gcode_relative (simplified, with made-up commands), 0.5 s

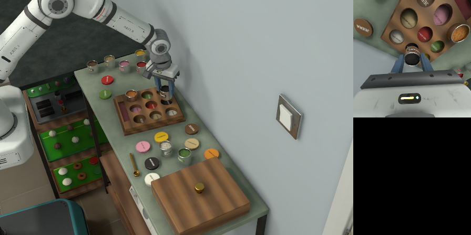R 676 -3 87, 7 6 -100, -68 73 -1, 43. Base. Camera 319 -1281 1186, 22 70 -68, 94 -33 -4

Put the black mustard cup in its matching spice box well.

G91 G1 X0.7 Y-0.4 Z-30.8 A0.0 B0.0 C0.0 S32.2
